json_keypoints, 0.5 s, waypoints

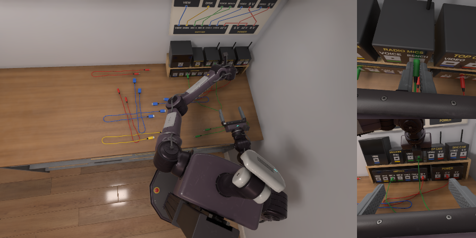R 490 0 189, 83 56 -9, 56 -83 0, 110. L 761 171 158, 61 35 -71, 50 -86 1, 11. Base. Camera -38 233 1149, 34 2 -94, 39 -91 12
{"right": {"points": [390.9, -67.0, 199.8, 453.6, 53.7, 189.3, 526.4, -54.0, 189.2]}, "left": {"points": [688.2, 128.8, 243.3, 769.2, 157.9, 158.2, 753.8, 184.3, 158.1]}, "base": [0.0, 0.0, 0.000]}

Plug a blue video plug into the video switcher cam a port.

{"right": {"points": [390.8, -66.5, 199.8, 453.4, 54.3, 189.3, 526.2, -53.4, 189.3]}, "left": {"points": [679.0, 125.6, 252.1, 764.2, 148.0, 167.4, 741.4, 187.5, 167.2]}, "base": [-0.1, 0.0, 0.000]}
